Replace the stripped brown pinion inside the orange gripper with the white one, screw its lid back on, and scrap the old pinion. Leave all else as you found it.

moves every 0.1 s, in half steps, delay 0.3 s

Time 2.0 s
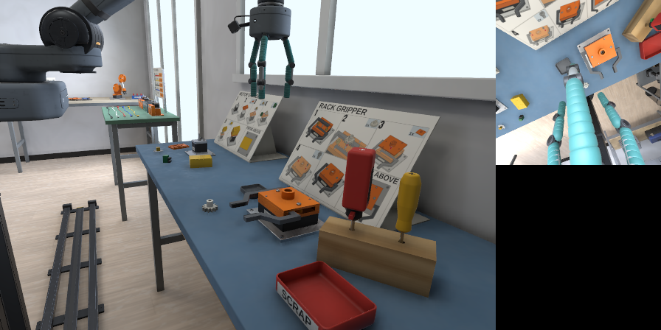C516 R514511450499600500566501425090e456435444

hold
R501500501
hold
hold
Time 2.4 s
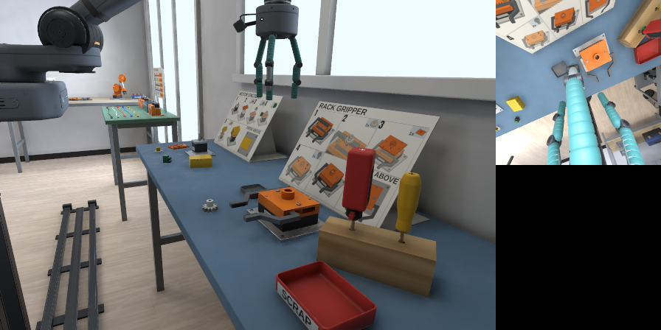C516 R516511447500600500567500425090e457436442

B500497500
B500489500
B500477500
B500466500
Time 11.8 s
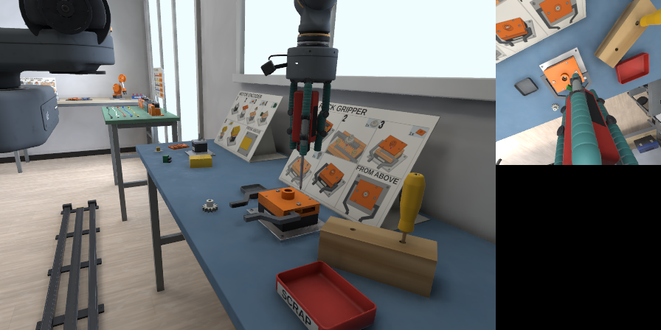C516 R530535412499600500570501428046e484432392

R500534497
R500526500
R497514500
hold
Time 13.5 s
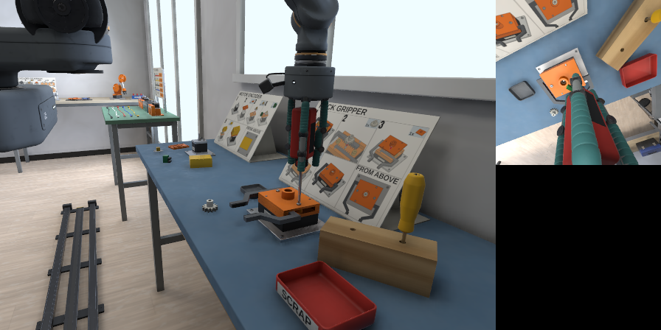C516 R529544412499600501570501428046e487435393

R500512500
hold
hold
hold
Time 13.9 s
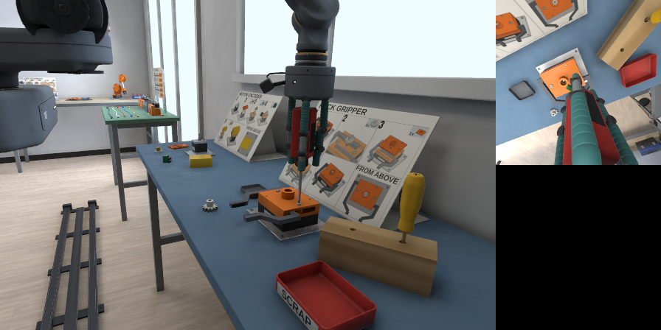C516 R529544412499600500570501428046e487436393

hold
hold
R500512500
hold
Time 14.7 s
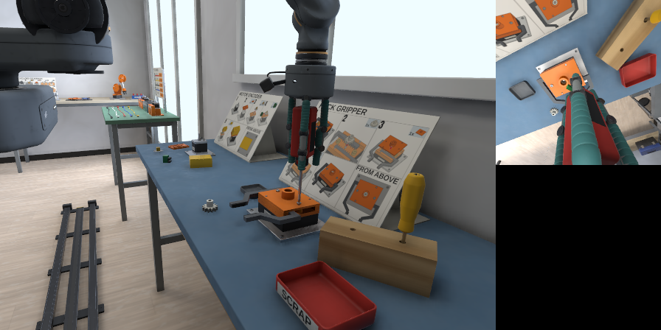C516 R529543412499600500570501428046e487435393

R500512500
R500510500
hold
hold
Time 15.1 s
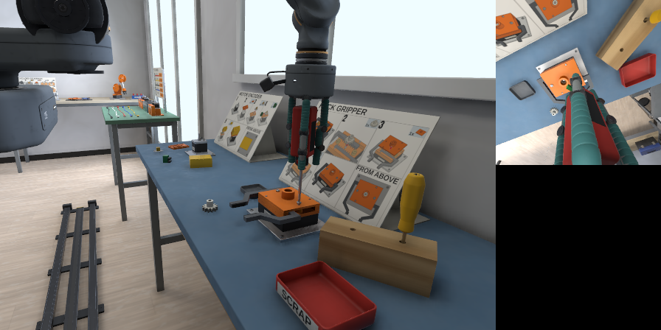C516 R529543412499600500570501428046e486435393

R499512499
hold
hold
R500510500
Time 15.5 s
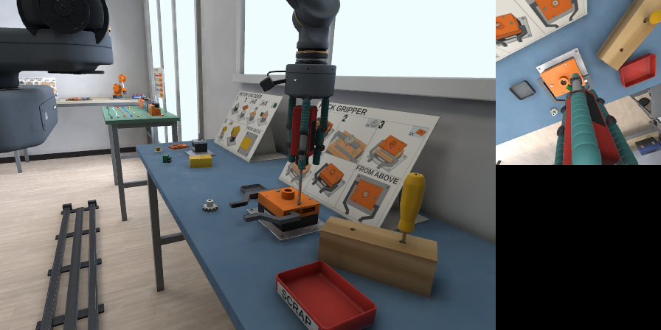C516 R529543412499600500570501428046e486435393

hold
hold
hold
hold
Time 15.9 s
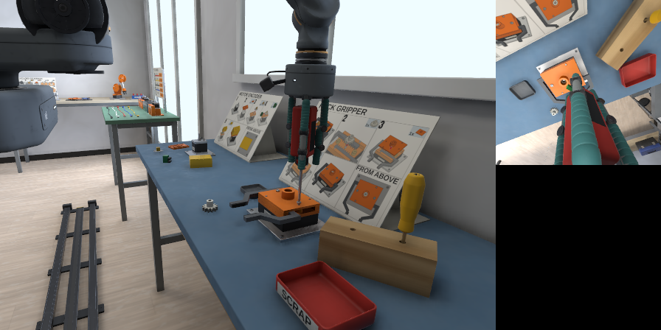C516 R529543412499600500570501428046e486435393

R500512500
hold
hold
hold
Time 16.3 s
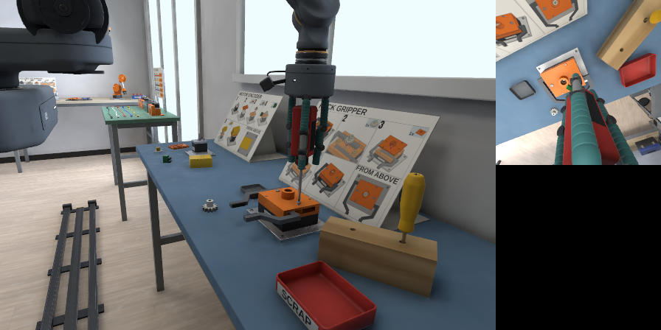C516 R529543412499600500570501428046e486435393

R499510499
hold
hold
hold
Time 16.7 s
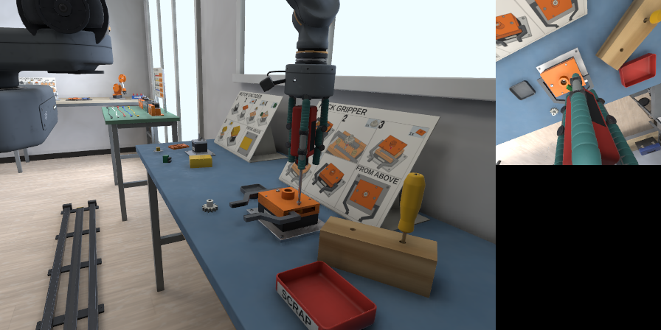C516 R529543412499600500570501428046e486435393

hold
hold
R500512500
hold
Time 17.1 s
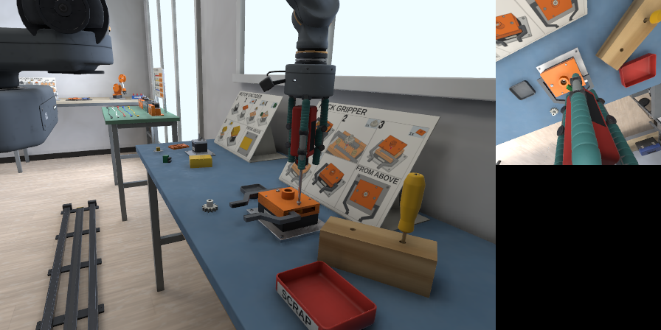C516 R529543412499600500570501428046e486435393

R500510500
hold
hold
hold
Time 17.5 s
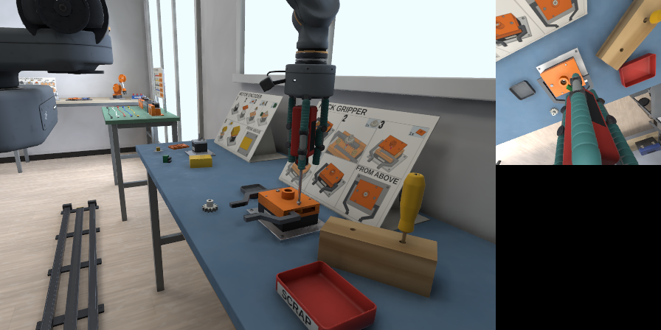C516 R529543412499600500570501428046e486435393

R499496499
R499480501
R495462512
R486454525
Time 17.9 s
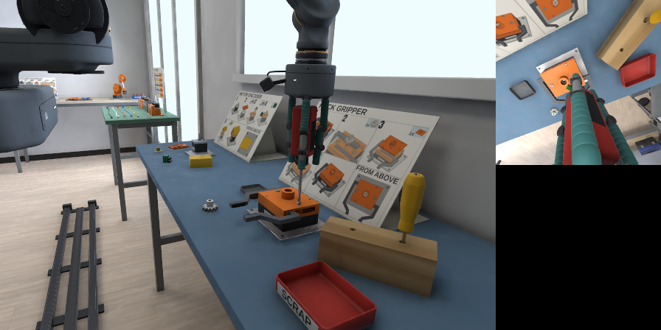C516 R529543412499600500570501428046e486435393

R475462550
R467476570
R465486576
R469494566
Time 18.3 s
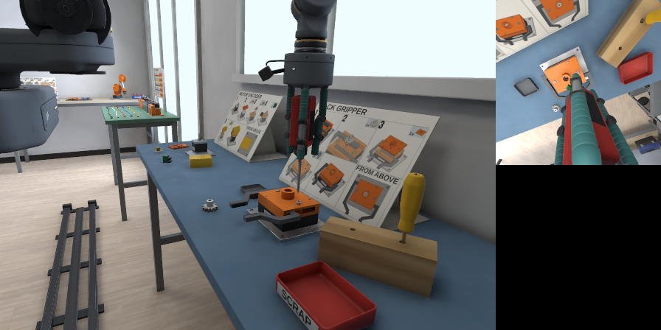C516 R528537414499600500570501428046e483432394

R477506544
R487514523
R495512509
hold
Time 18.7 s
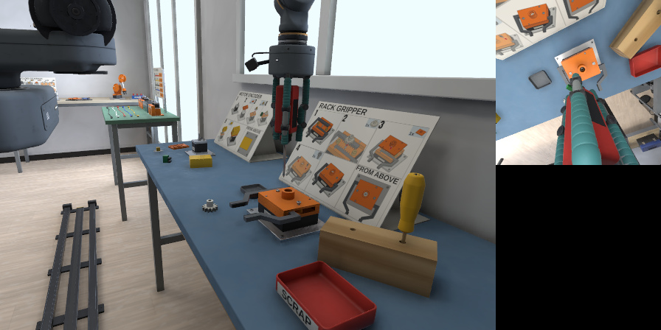C516 R520533431499600500570501428046e478431404

hold
hold
hold
R500512500
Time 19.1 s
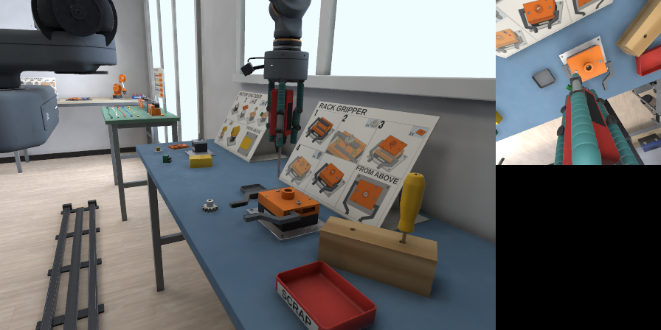C516 R519536433499600500570501428046e478431405

R500526500
R500530500
R500526500
R500514500
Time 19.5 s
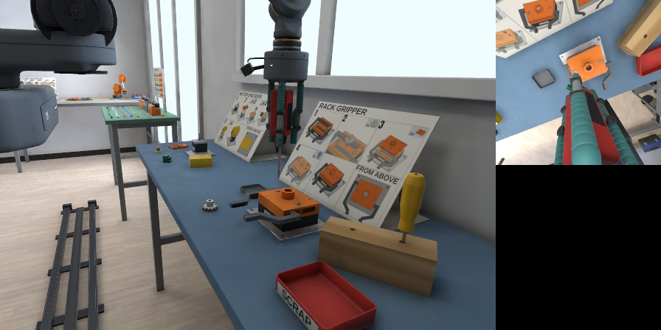C516 R519538432498600500570501428046e479433406

hold
hold
hold
hold
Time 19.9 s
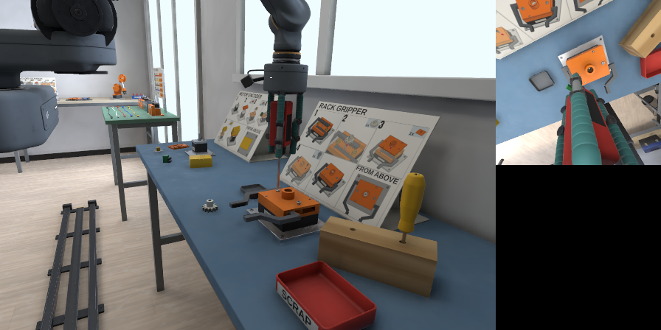C516 R520543433499600500570501428046e480434407

R499502499
R499508499
R499512499
R499512499
R499514499
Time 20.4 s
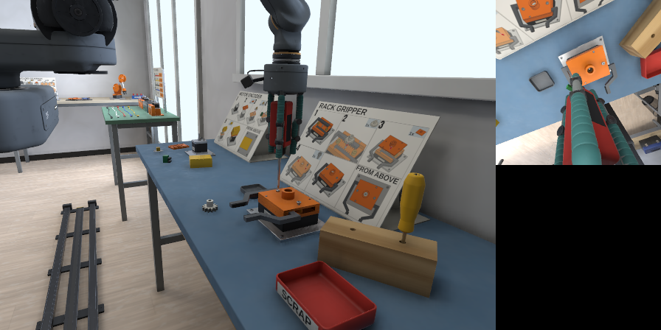C516 R519543432499600500570501428046e480435407

hold
R500512500
hold
hold
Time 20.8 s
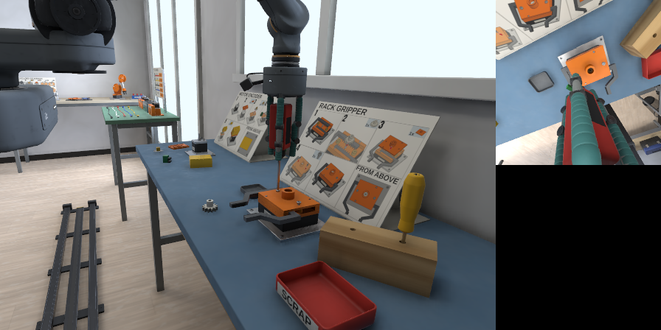C516 R519544432499600501570501428046e481435407

hold
hold
hold
hold
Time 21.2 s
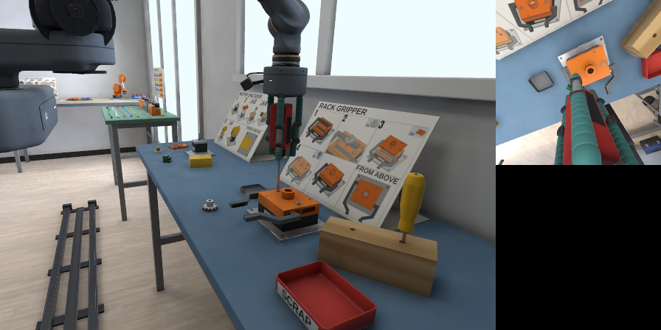C516 R519544432499600500570501428046e481435407

R499512501
hold
R500512500
hold
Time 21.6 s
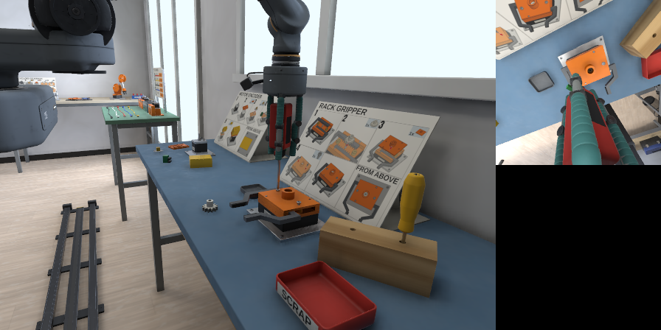C516 R519544432499600500570501428046e481435407

R499510499
hold
hold
hold
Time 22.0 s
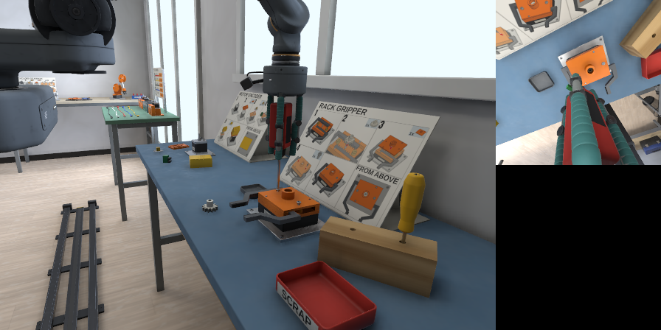C516 R519544432499600500570501428046e481435407

hold
hold
R499512501
R499510501
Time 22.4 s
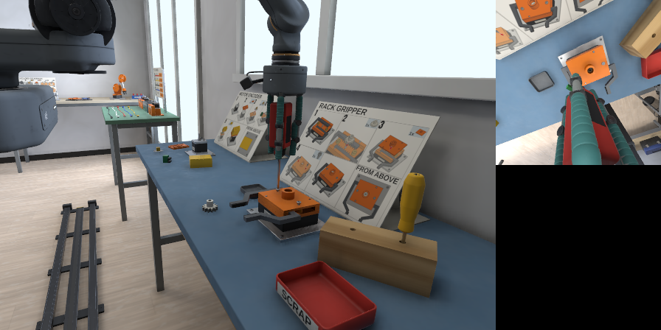C516 R519543432499600500570501428046e480435407

hold
hold
hold
hold
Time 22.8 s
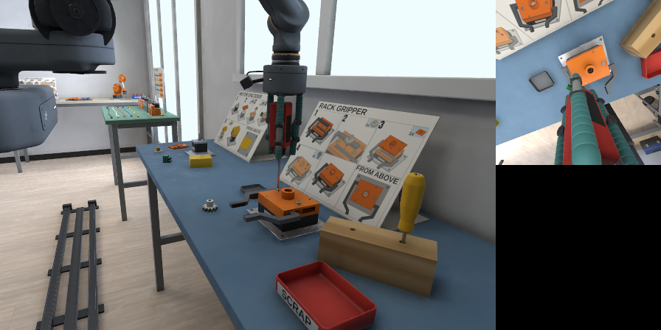C516 R519543432499600500570501428046e480435407

hold
hold
R499512499
hold
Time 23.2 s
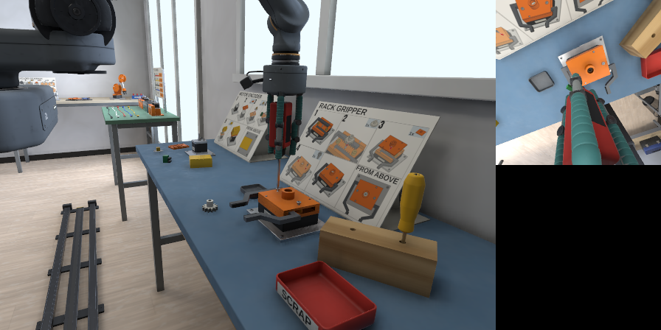C516 R519543432499600500570501428046e480435407

R499510499
hold
hold
hold
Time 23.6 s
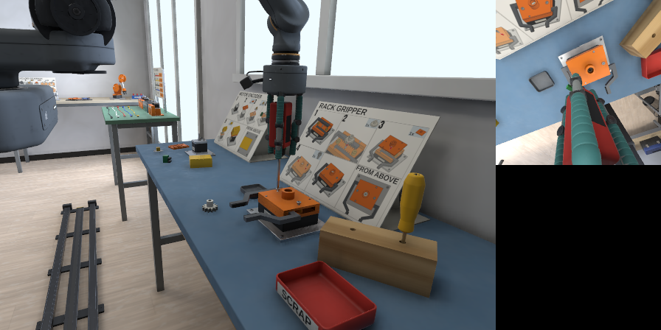C516 R519543432499600500570501428046e480434407

hold
hold
hold
R500512500
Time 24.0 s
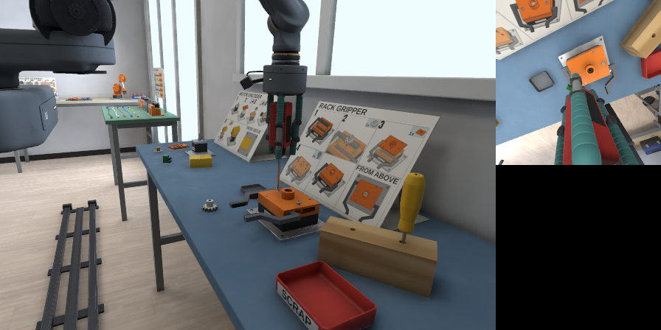C516 R519543432499600500570501428046e480434407

hold
hold
R499510499
hold
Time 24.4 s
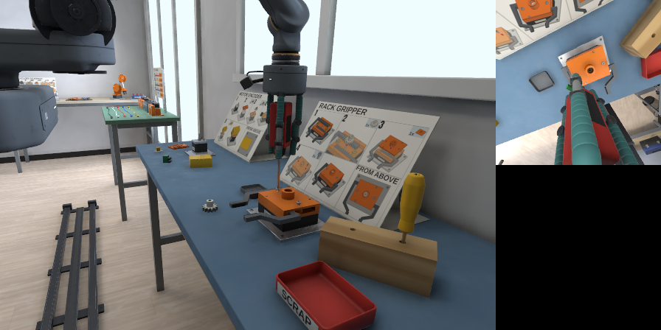C516 R519543432499600500570501428046e480435407

hold
hold
hold
R500492500
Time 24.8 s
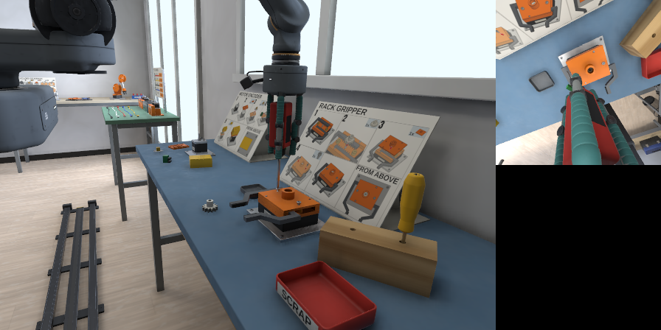C516 R519543432499600500570501428046e480434407

R499472499
R504452493
R509446481
R524460455
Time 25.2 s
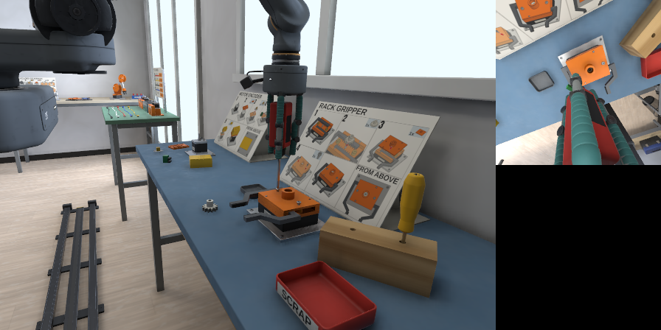C516 R519543432499600500570501428046e480434406

R541478429
R551492412
R554494406
R552492405499500499500
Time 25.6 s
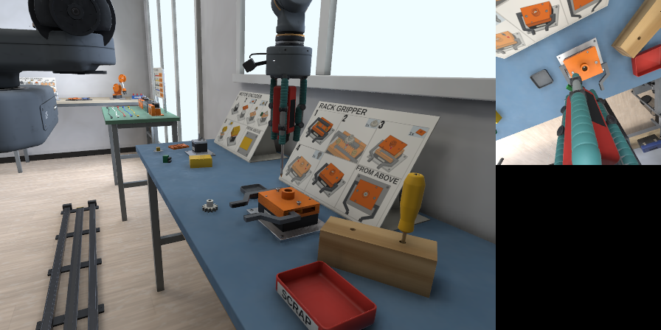C516 R523533426499600500570501428046e480430399

R554490406
R554492406
R554494406
R551496412
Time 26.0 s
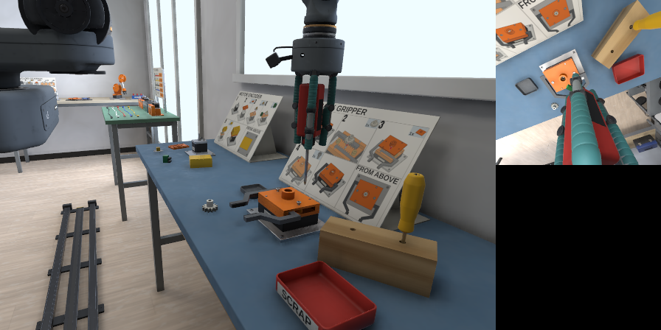C516 R533532408499600500570501428046e484432390

R545500422
R531510447
R517518469
R506514490
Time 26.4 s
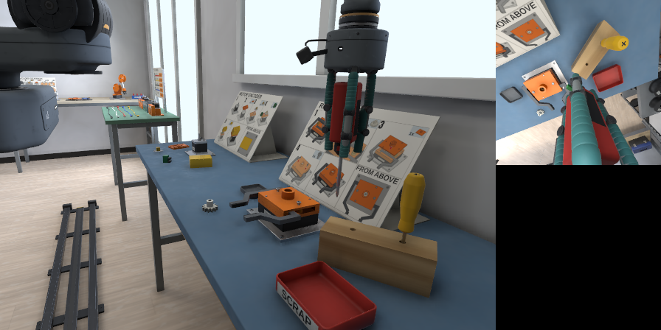C516 R546530385499600500570501428046e493438375

hold
hold
hold
hold
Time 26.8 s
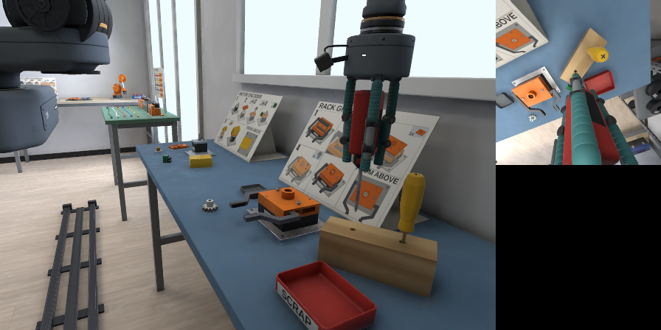C516 R550534379499600500570501428046e495441373

R499514501
R499530501
R499538501501500501500
R501536501
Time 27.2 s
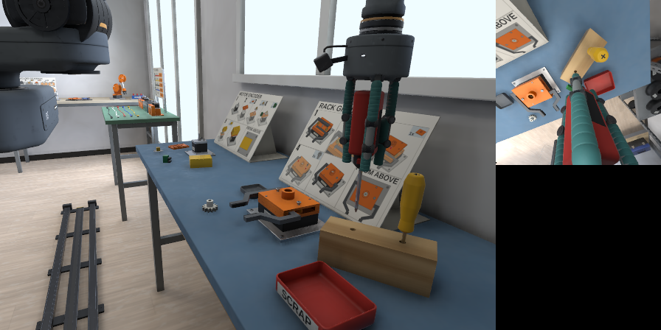C516 R550534379499600500570500428046e495441373

R501532499
R499530499
R499536499
R500544500
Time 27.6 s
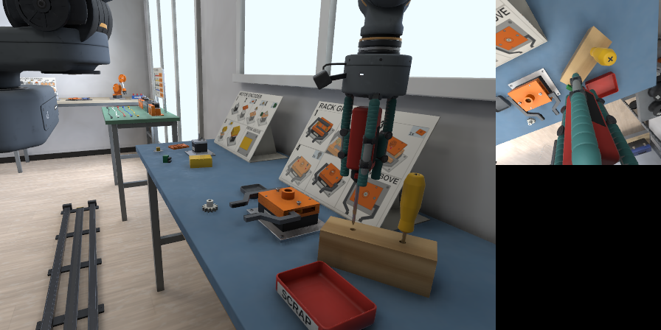C516 R550542380498600500570501428046e497445373

R499546501
R500542500
R500532500
R499520501
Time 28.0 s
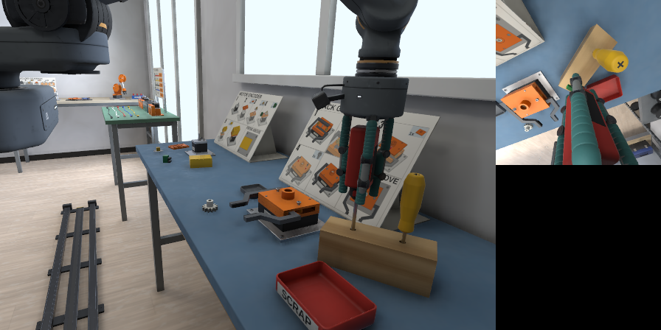C516 R549551379498600500570501428046e499450373

R499508501
hold
hold
R500498500
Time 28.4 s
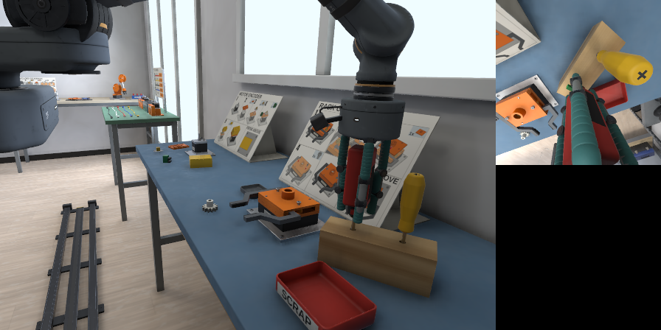C516 R549558379499600500570501428046e501453374

hold
R500500500500500500538
hold
hold
hold
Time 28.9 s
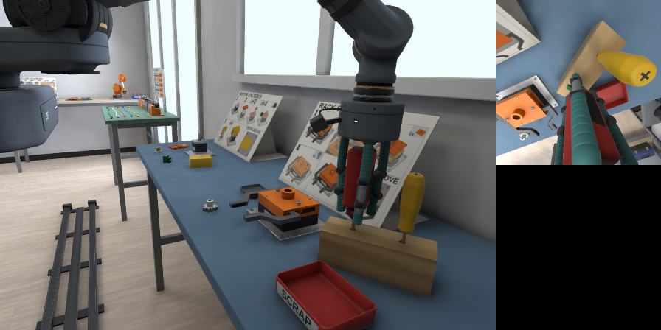C516 R549558379499600500570501428048e501453374

hold
hold
hold
hold
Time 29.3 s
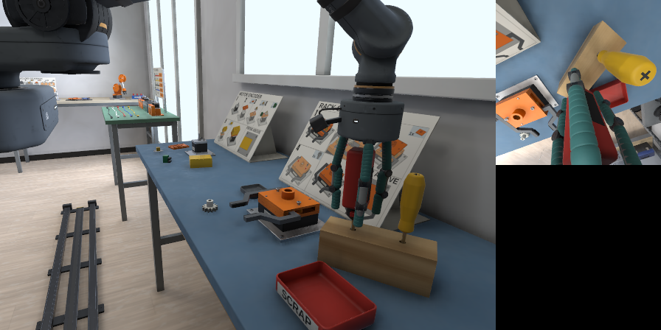C516 R549558380499600500570501428079e501453374

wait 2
R500484500
R500462500
R500436500
R500418500
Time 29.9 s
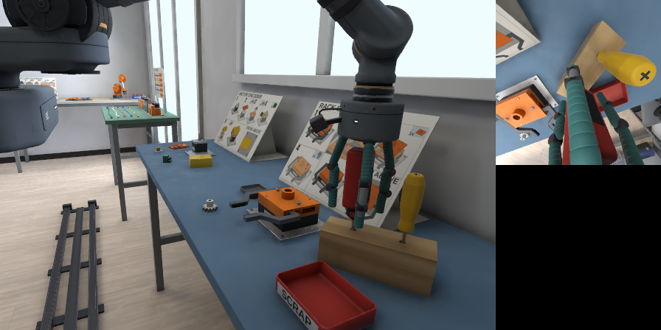C516 R549558379499600500570501428085e500452374

R500404500500500500500
R499402501
R500406500500500500500
R499416501
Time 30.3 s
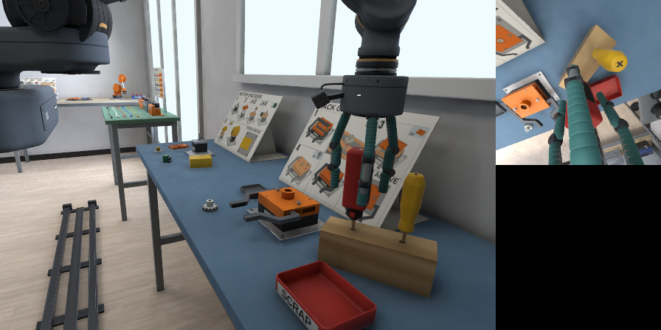C516 R550543380499600500570501429085e496443373

R491438513500496500500
R482464529499492501460
R468488554499486501500
R456504574500480500500
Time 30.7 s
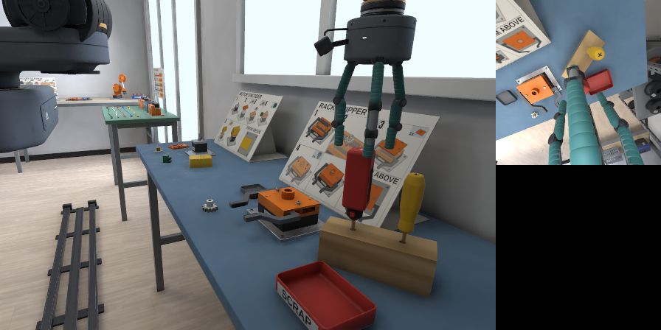C516 R549525380500600500570500428085e492438373

R451518582500478500500
R450532581500478500500
R456552574500480500500
R461568565500482503500
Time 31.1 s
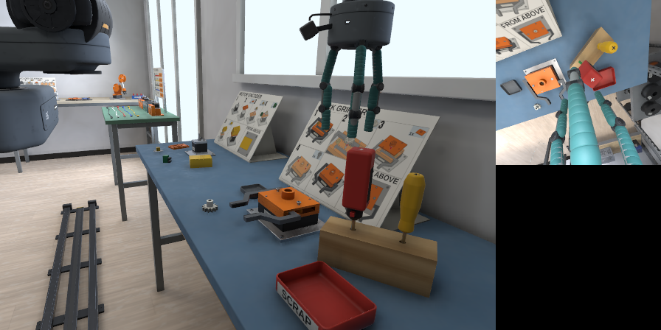C516 R542521392500600500578500438066e486431381

R465578557500484503500
R467582556500486500500
R468580554501486499500
R468578552501486499500
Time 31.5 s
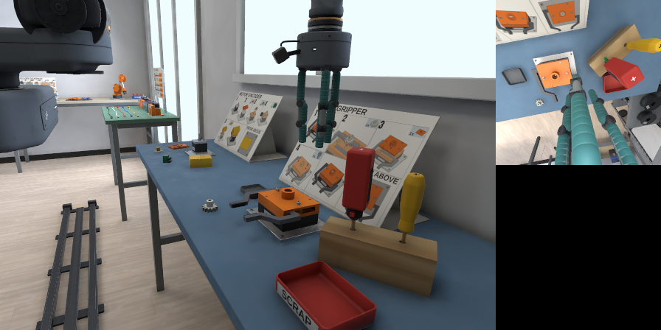C516 R533532406500600500586500449045e484431389

R473574543501488499500
R482568529503492500500
R491558513501496501500
R499546504
